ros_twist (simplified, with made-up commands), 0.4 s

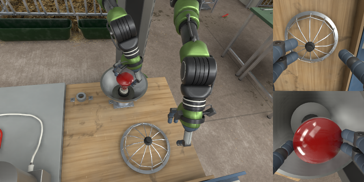R 548 137 173, -6 -17 -98, -30 -94 18, 71, tips 0 -46 145, 12 43 147, -12 42 147. L 750 384 213, 0 -1 -100, 92 38 -1, 63, tips 0 41 145, 12 -40 147, -12 -40 147. Base. Camera 1019 250 715, -61 -7 -79, -26 96 12

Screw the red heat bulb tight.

right_twist: {linear: {x: 0.002, y: -0.001, z: 0.000}, angular: {x: 0.00, y: -0.01, z: -0.60}}
right_gripper: {position: 0.056}
right_thumb: {thumb_x: 0.000, thumb_y: 0.000, thumb_z: 0.000}
right_index: {index_x: 0.000, index_y: 0.000, index_z: 0.000}
right_middle: {middle_x: 0.000, middle_y: 0.000, middle_z: 0.000}
left_twist: {linear: {x: 0.000, y: 0.000, z: 0.000}, angular: {x: 0.00, y: 0.00, z: 0.00}}
left_gripper: {position: 0.064}
left_thumb: {thumb_x: 0.000, thumb_y: 0.000, thumb_z: 0.000}
left_index: {index_x: 0.000, index_y: 0.000, index_z: 0.000}
left_middle: {middle_x: 0.000, middle_y: 0.000, middle_z: 0.000}
cmd_vel: {linear: {x: 0.000, y: 0.000}, angular: {z: 0.000}}
